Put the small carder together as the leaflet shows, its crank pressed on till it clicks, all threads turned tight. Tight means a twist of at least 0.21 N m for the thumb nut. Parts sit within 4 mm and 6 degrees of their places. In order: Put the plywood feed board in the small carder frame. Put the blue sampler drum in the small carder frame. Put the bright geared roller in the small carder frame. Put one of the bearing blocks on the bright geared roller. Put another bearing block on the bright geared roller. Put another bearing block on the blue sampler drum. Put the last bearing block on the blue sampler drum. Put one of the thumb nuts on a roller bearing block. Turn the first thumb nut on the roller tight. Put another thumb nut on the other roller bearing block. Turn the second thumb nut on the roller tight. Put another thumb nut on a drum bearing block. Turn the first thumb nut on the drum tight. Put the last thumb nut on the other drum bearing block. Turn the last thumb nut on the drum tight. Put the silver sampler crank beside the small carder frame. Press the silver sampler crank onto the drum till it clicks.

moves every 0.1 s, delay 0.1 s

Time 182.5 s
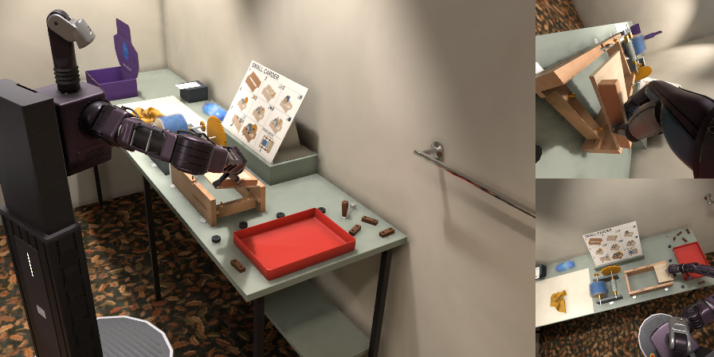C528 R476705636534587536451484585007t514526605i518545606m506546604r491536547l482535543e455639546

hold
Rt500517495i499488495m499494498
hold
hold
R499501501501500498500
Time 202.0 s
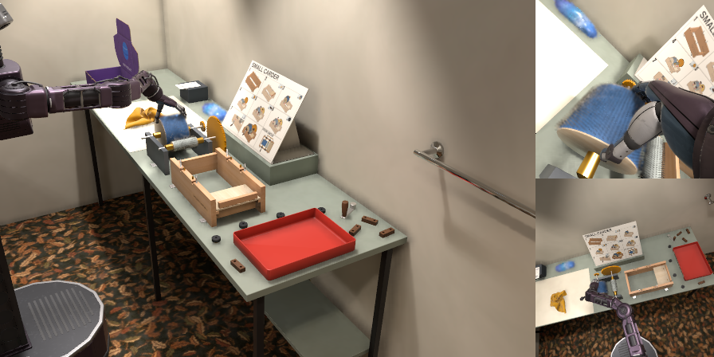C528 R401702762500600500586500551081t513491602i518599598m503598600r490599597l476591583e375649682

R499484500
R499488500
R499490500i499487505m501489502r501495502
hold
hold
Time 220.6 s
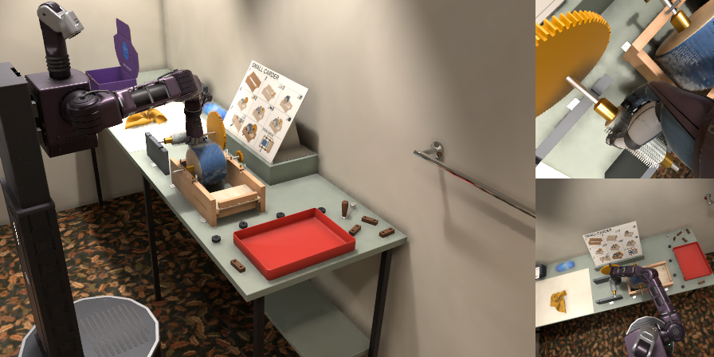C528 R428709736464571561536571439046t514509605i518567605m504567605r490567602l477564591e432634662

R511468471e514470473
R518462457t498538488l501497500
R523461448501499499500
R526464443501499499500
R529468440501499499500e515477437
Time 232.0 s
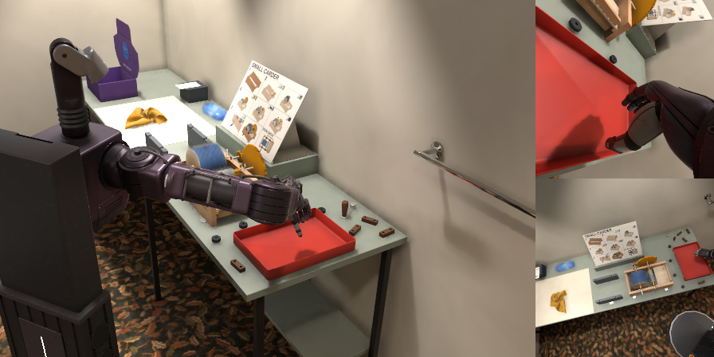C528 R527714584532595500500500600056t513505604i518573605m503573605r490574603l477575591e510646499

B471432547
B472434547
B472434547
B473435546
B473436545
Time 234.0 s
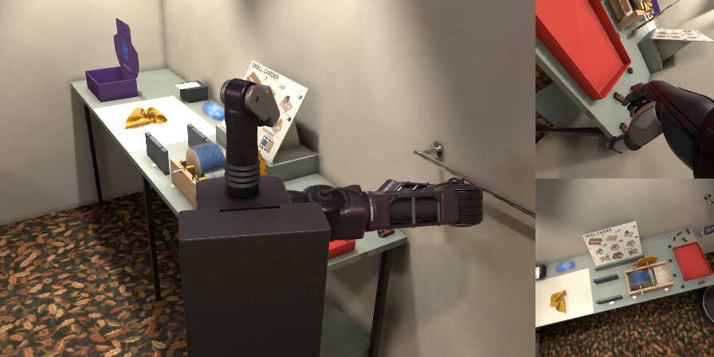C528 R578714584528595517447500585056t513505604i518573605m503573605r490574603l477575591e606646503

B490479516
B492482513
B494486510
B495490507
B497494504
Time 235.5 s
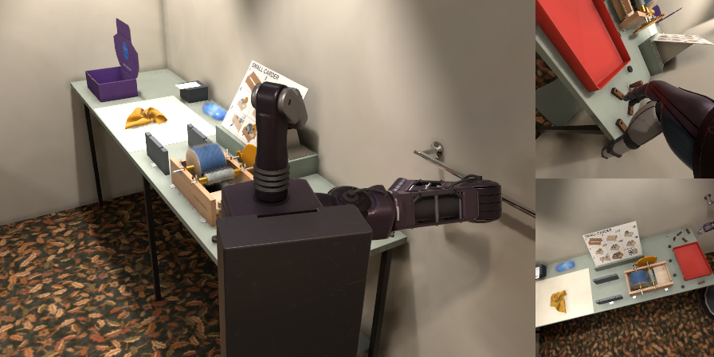C528 R583714586527595518443500582081t513491604i520587605m505587605r491535570l482534573e614646506

Rl500501486
Rr500500498l501500498
Rt500502501i500502500m500499500r500500496l500500498
R499499504t500517502i500490500m500488500l500500499
R499498512t500512501
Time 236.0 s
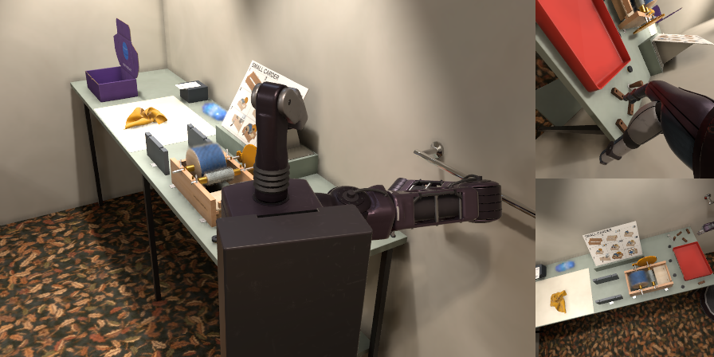C528 R583714586527595518443500582081t512490603i520586605m505589605r491534557l482532551e614645506

R500502525t500511501i500489500m500489500
R502509539i500491500m500488500
R507517548t500503499i500490500m500488500e479500544
R513520552t500502498i500495500m500489500e475506545
R522521548501501500500t500506499i500496500m500495500
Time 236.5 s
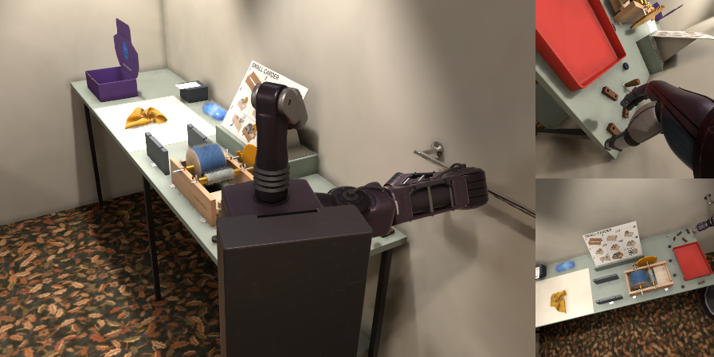C528 R585719602527595518442501582052t513504605i520568606m505569606r491533555l482533550e606645524

R531519541t500503500m500499500
R532516528t500509500i500492499m500494499l500500499
R526514514t500504500i500499500m500499500l500501500
R515509503t500504500
Rt500502500
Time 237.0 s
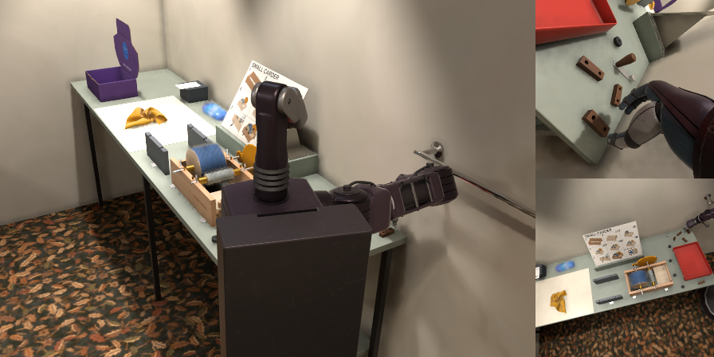C528 R598727618526595518443500582039t513512605i520563605m505563605r491533555l482533550e598654533

hold
R499499499l500499500
hold
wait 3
R499498499
R500498499
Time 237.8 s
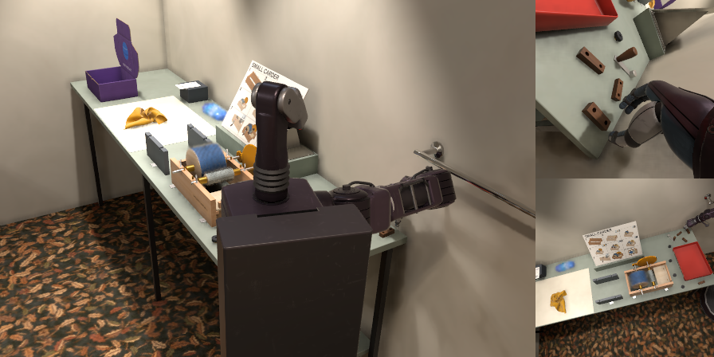C528 R599728618527595518443500582039t513514605i520565606m505565606r491533555l482532550e598654533

hold
hold
Rt500502500i500498500m500498500
R498504498t500505500i500494500m500495500
R498509498t500505500m500495500
R498513499t500505500i500494500m500494500
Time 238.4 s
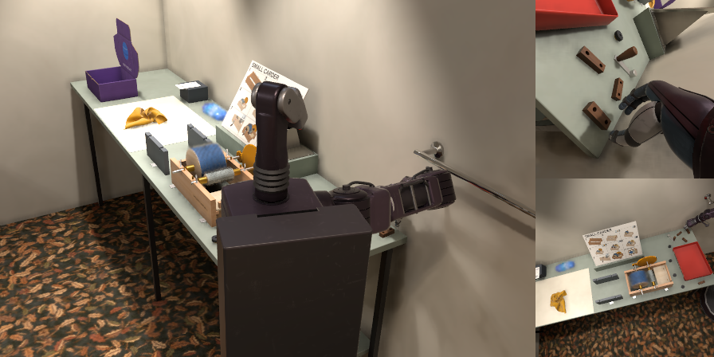C528 R599730617527595518443500582031t513517605i520561606m505561606r491533555l482532550e598655533

R498514499t500505500i500493500m500494500
R499514499t500505500i500493500m500494500
R499512499t500505500i500493500m500494500
R499508499t500505500i500493500m500494500
R499504499t500505500i500493500m500494500
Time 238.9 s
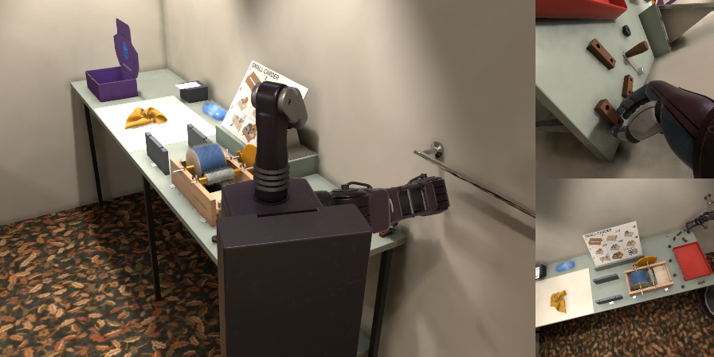C528 R599736617527595518443500582016t513523605i520552606m505552606r491533555l482532550e596660535

R498501499t500502499i500497499m500498499
Rt501507498i500496498m500498498l501500499
Rt502513496i499495497m500496497r500500498l501500498
Rt502517495i499493497m499494497
Rr500500497l501500498
Rt502515496l501500498
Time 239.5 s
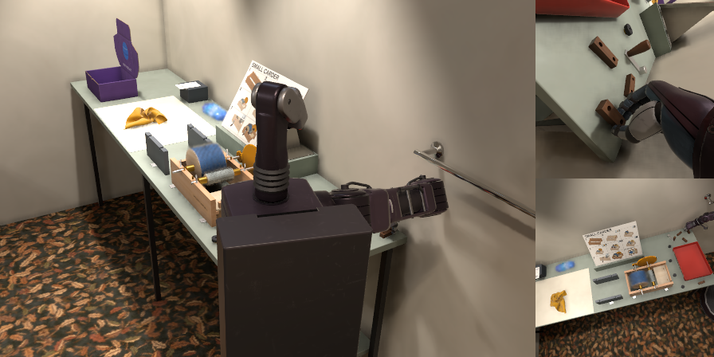C528 R599737617527595518443500582014t512524604i520550605m505551605r492533553l482533548e595660535

Rm500494498r500500498
R499497499r500500498l500500498
R499491499500499500500
R495484496500495500500r500500498l500500498
R489478490500488500500
R480474482500482500500r500501498l500501498
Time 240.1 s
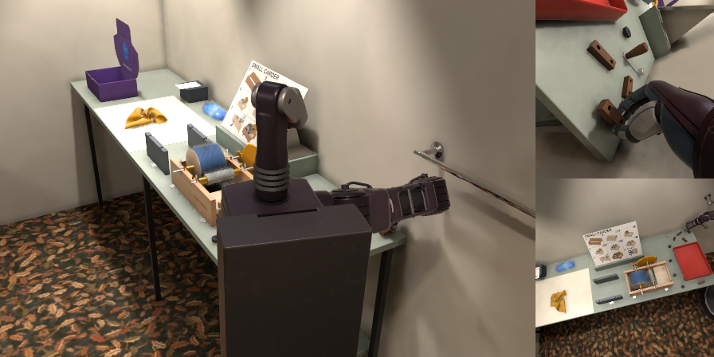C528 R597733617526595519440500580014t512525605i520550605m505551605r492533550l482533545e598657532

R471471475500479500500
R464470470500477500500
R460471468500477500500
R458473468500477500500r500501499l500501499
R457475468500478500500
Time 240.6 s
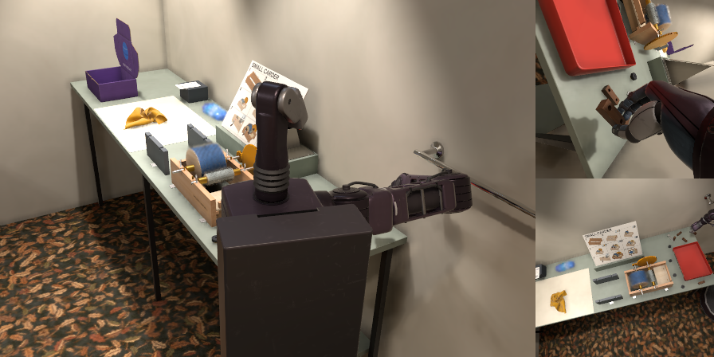C528 R582719604518594528415500553013t512525605i520550605m505551605r492534549l482534544e607649521

R456476468500478501500
R455477468499478501500
R454479469499478501500t503514496r500501499l500501500
R453480469499478500500
R453481469500478500500
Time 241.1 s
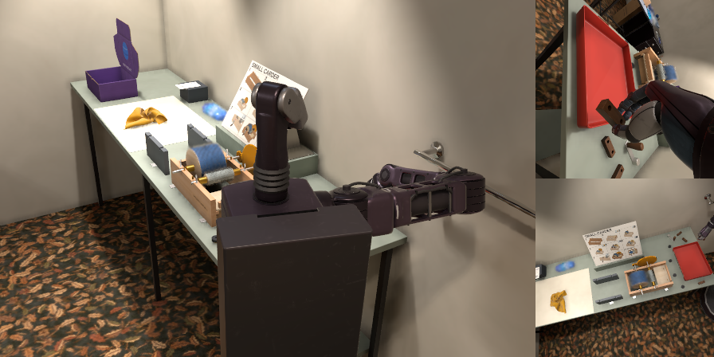C528 R561708589506594533402500519014t513525605i520550605m505551605r492535547l482535543e610646517

R452482469499478500500
R452484471499478501500
R450485471499478501500e493497516
R450486471500478501500
R451488472500478500500
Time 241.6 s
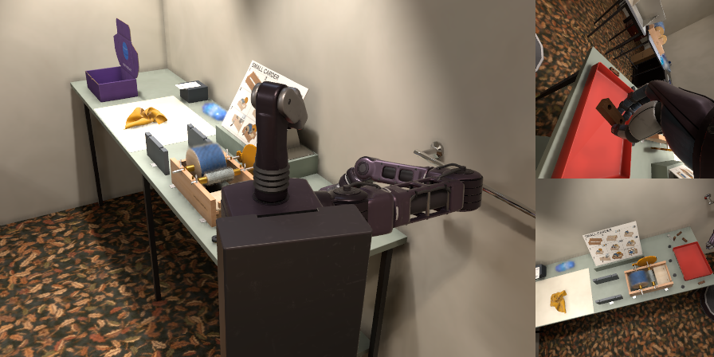C528 R537700574494594532402500481014t514524605i520550605m505551605r492536547l481535543e607645522

R452491473499477500500
R455493475499477500500
R463497480500480500500
R474501486500485501500
R486502492500491501500t501515496i498492498m500495498e490499511
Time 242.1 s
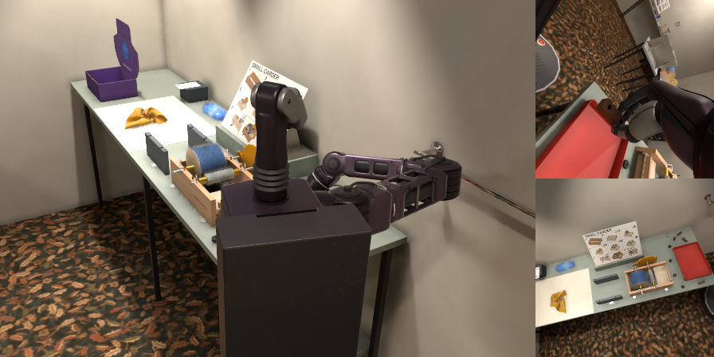C528 R516697562483594528415501447014t514524605i520550605m505551605r492536547l481535543e598647534

R494501497
R498500499500499500500
hold
hold
hold
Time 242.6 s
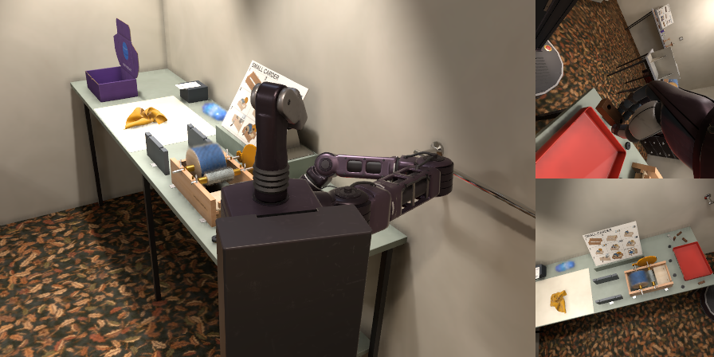C528 R513697561481594527418500443013t513525605i520550606m506551605r492536547l481535543e597646536

hold
hold
R500500500
hold
hold
R499500499
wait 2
B503504497
B509512492
B516522486
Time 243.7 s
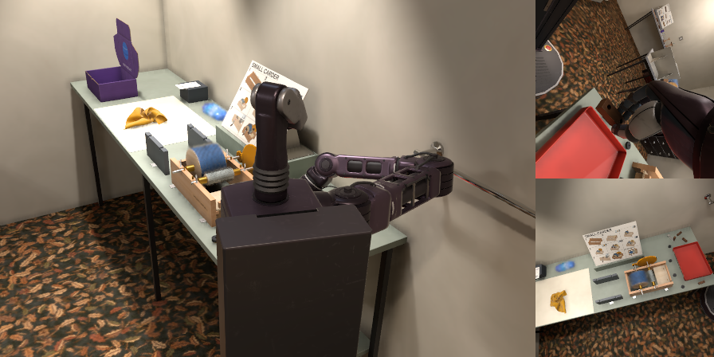C528 R514697561481594527418500443013t513525605i520550606m506551605r492536547l481535543e596646536

B522531482
B527539477
B532545472
B537549468
Rt500514496i498491497 B540553467
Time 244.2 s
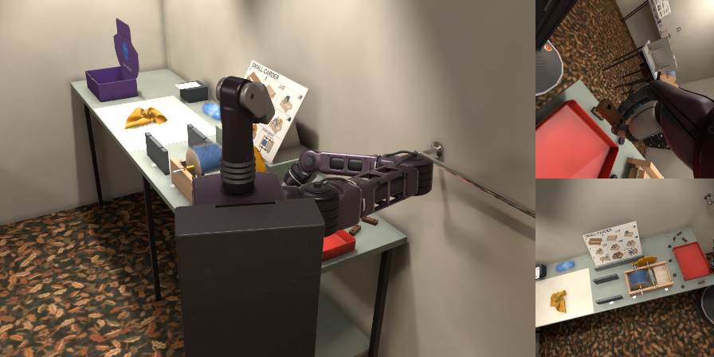C528 R500697569484594529413500450013t513525605i520550606m506551605r492536547l481535543e579646538

B541555466
B541556465
B540555465
B538552467
B536549470
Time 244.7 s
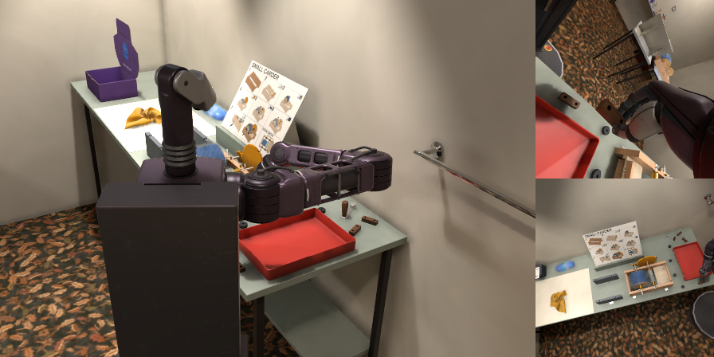C528 R482697585487594530408500461013t512525605i519550606m506551605r492536547l481535543e557646543

B531542474
B526536477
B520528482
B514519488
B507510494
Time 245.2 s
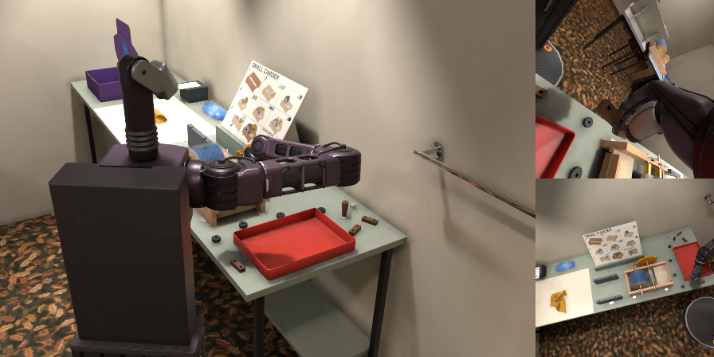C528 R471698596490594531405500469013t512525605i519550606m506551605r492536547l481535543e543646547

B505504497
B510505494
B520511487
B530517481
B540522476
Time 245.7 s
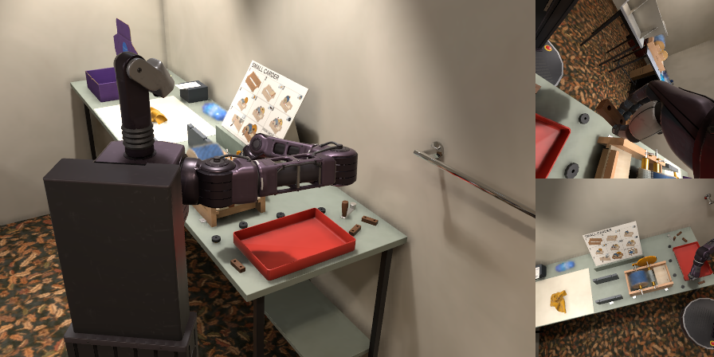C528 R471697601491594532404500472013t512525605i519550606m506551605r492536547l481535543e541646552

Rt502514496 B548526471
B554529466
B558530464
B561531462
B560532463
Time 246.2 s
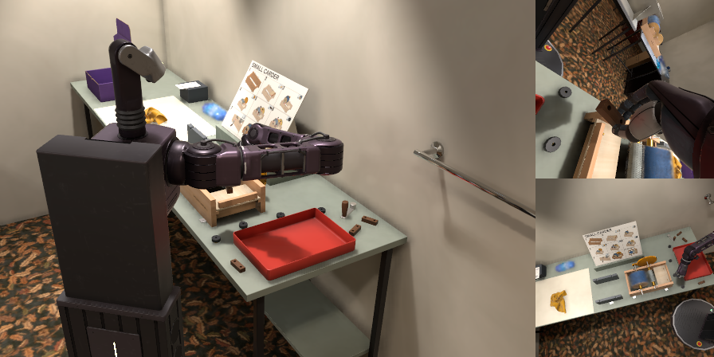C528 R470697624495594533401500483013t512525605i519550606m506551605r492536547l481535543e534646568

B558531464
B555529466
B550526469
B543523473
B534519478
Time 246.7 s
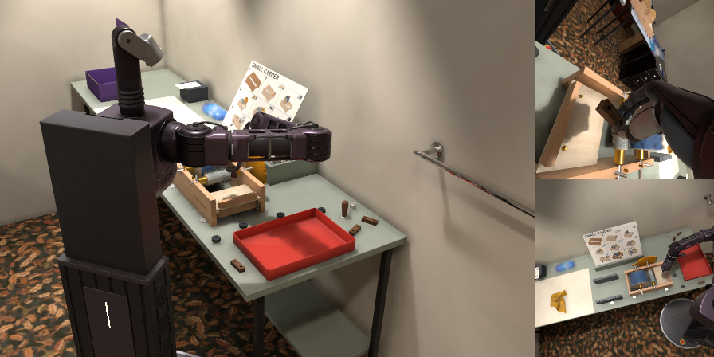C528 R473698649499594533400500496013t512525605i519550606m506551605r492536547l481535543e530646583

B524513485
B513507492
hold
hold
hold
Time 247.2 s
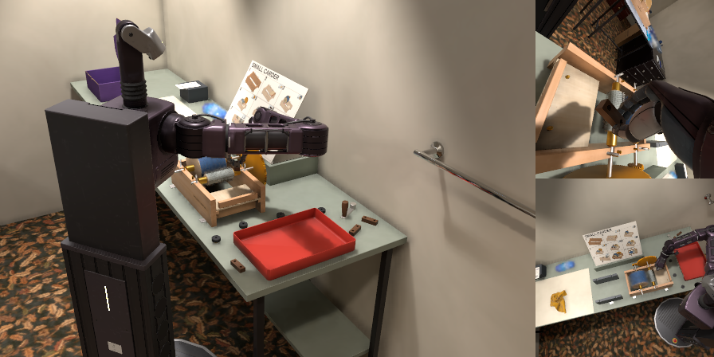C528 R475698656500594533400500500013t512525605i519550606m506551605r492536547l481535543e529646587

hold
hold
hold
hold
R495495499500497500500
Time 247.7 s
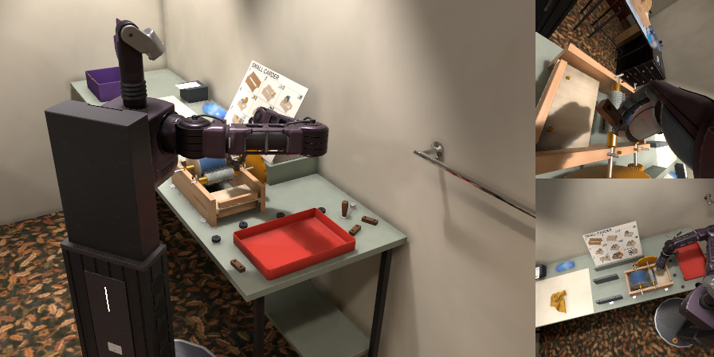C528 R475698656500594533400500499013t512525605i519550606m506551605r492536547l481535543e529646588

R488491500500494500500
R475488500500489500500
R463488500500486500500
R454491500500483500500
R451497501500482500500
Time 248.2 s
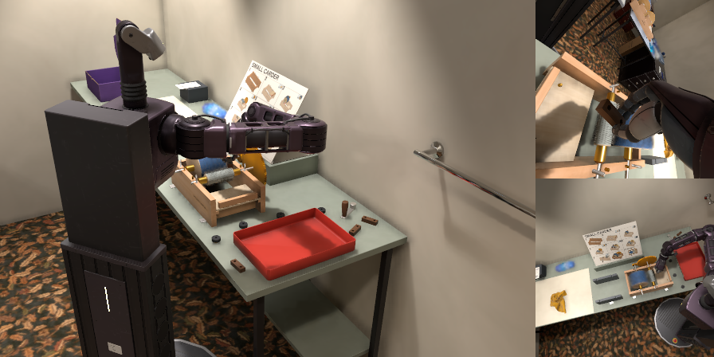C528 R464693656495594533401500484013t512525605i519550606m506551605r492536547l481535543e527646598

R450504501500482500500e485501544
R452510501500482500500
R459515501500483500500
R469519501499485500500
R482518500500490500500
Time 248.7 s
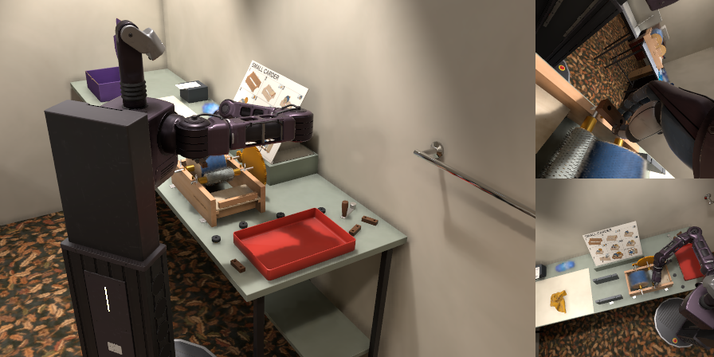C528 R442697657486595529411500455013t512525605i519550606m506551605r492536547l481535543e518649618

R493514500t503514495i499492497m499495498
R498508499
hold
hold
hold
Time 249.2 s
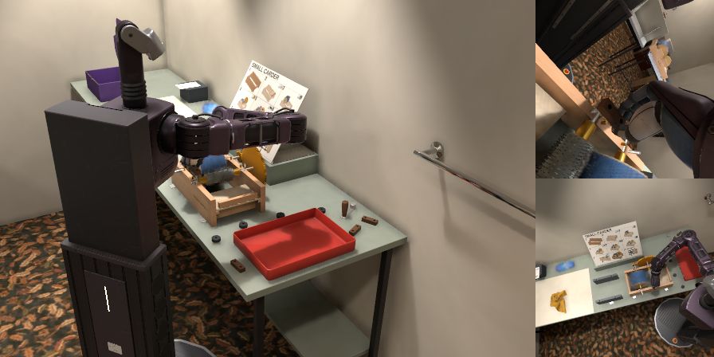C528 R439702656484595528414500449013t514525604i519551606m505551605r492536547l481535543e517652620

R498500501499499500500
R498501502
R497502502499499500500
R497502501499499500500t501514496i499491497
R497501500
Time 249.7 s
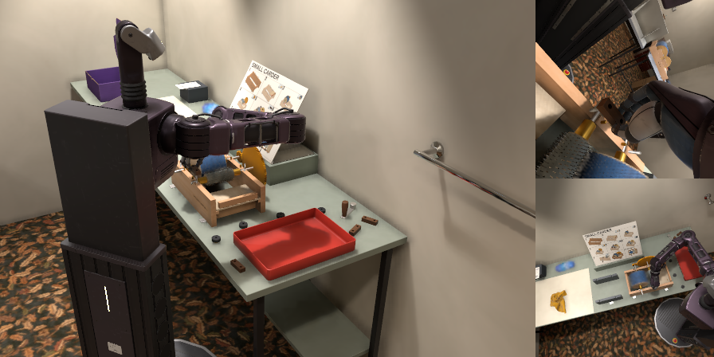C528 R438703657483595527414499448013t514525604i519551606m505551605r492536547l481535543e516652621

hold
R499500500
hold
hold
R498501500500500499500
R497503500
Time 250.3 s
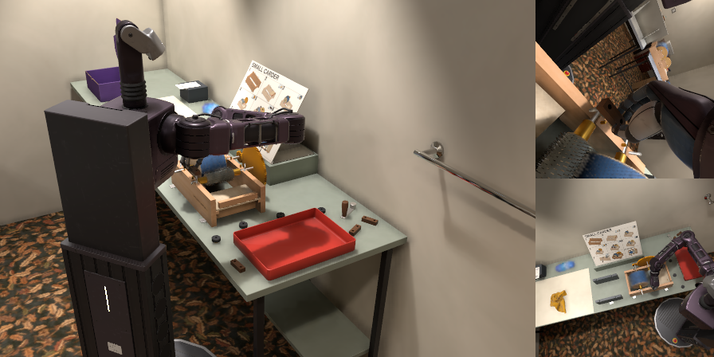C528 R438703657483595526415499448013t513525604i520551606m505551605r492536547l481535543e516652621

R496503500
R497503500t500514496
R498503500
R499503500
R499502500
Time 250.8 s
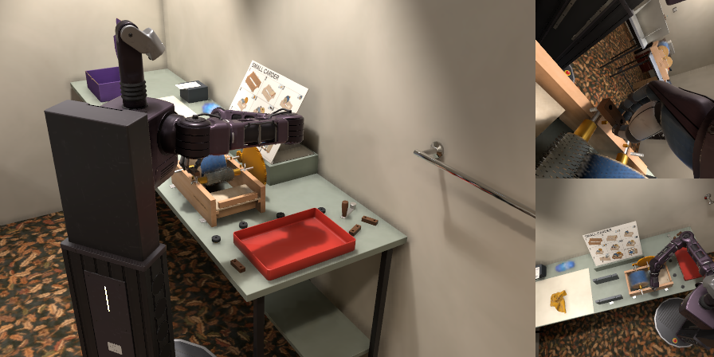C528 R437705657484595526415500448013t512525604i520550606m505551605r492536547l481535543e515653622

R499502500
hold
hold
hold
R499501499501501501500
R500502499502501503500
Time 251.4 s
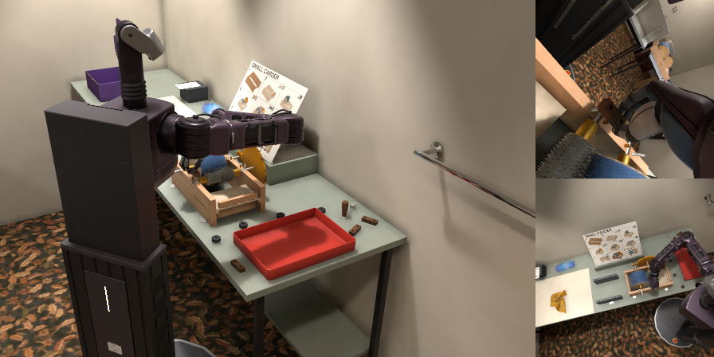C528 R437705657484595526415500448013t512525604i520550606m505551605r492536547l481535543e515654622

R500502499503501503500
R500502499502501503500
hold
hold
hold
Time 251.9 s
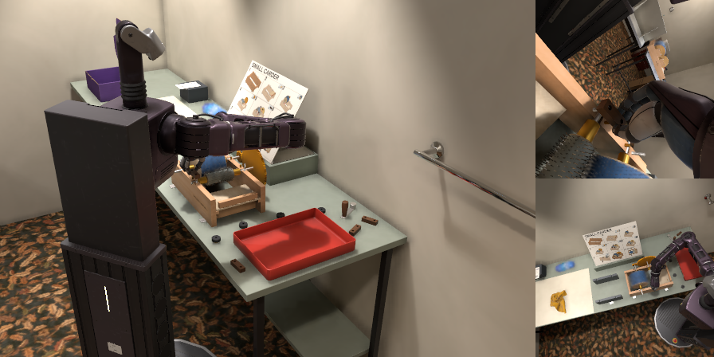C528 R437706657480593529414497449013t512525604i520550606m505551605r492536547l481535543e517656619

R499503500498501499500
R499507500496502498500
R499508500
R499507500
R499507500
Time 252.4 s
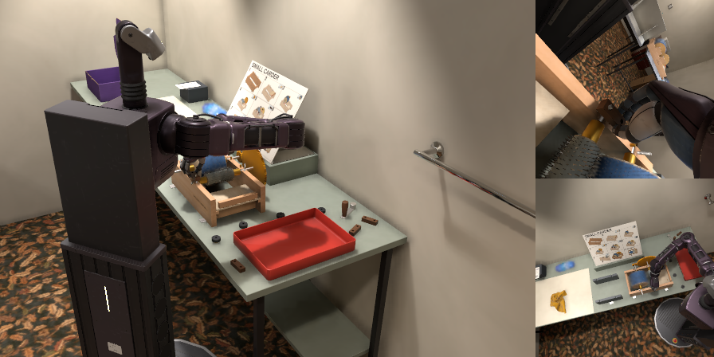C528 R438709657482595526413497451013t512525604i520550606m505551605r492536547l481535543e516657620

R498507499e499501501
R498506499
R499504500t502513496i499491497
hold
hold
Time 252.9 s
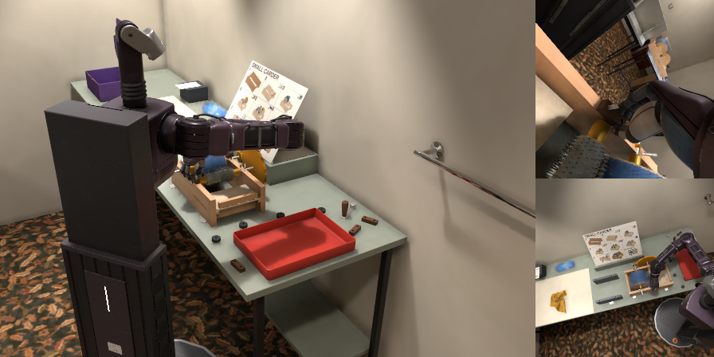C528 R437711657482595526413497451013t512525604i520550606m505551605r492536547l481535543e515657620

R499500500t502510497i499493497m500496498
R499498500t501504499i499498499m500499499
R499495500t500499500i500501500m500501500
R500490500t500497500i500504500m500503500
R506479498499502500500t500495500i500505500m500505500
R514470497499506500500t500483500i499519499m500517500r500500503l501498502
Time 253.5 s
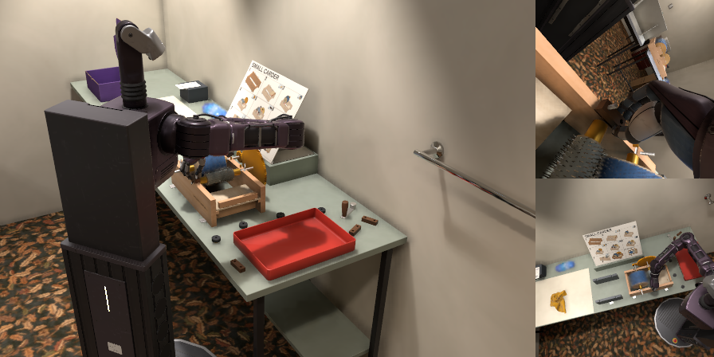C528 R438709657482595526413497451018t512522604i520553606m505553605r492536547l481535543e516655620

R526472495499514499500t500474500i499527500m500526500r500499503l500499502
R535481492499521499500t500478500i500525500m500524500r500498506l500499504e523482459
R542489490499525499500r500500504l500499502
R545494489499527499500r500500503l501498503
R546498489498527499500r500500502l501499503
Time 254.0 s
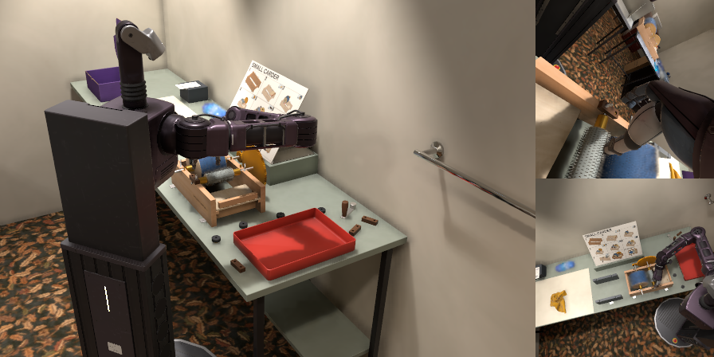C528 R454698654491595529402497480072t512497605i520582606m505581605r492534553l482534547e527648600

R546501489498527500500r500499503l500500503
R546504489498527500500r500500502
R547505489498527500500r500500501l500500501
R547506488498527499500
R546507488498527499500
